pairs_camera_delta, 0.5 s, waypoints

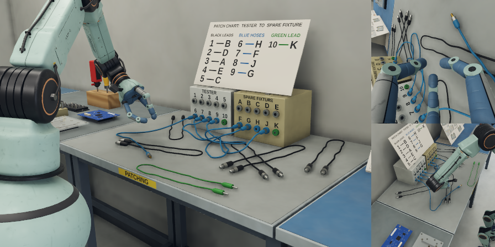R -120 -27 1312, 61 72 -33, -34 62 71, 27, tips 0 -21 146, 18 11 147, -19 11 147. Base. Camera 415, -4 -96 -26

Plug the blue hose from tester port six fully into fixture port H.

position x=-14 y=+49 z=-40 rotation rx=-3.2 ry=+25.1 rz=+11.8 grip=+1 thumb thumb_x=+0 thumb_y=+0 thumb_z=+0 index index_x=+0 index_y=+0 index_z=+0 middle middle_x=+0 middle_y=+0 middle_z=+0 | base forward=-1 left=+0 turn_left=+0.0
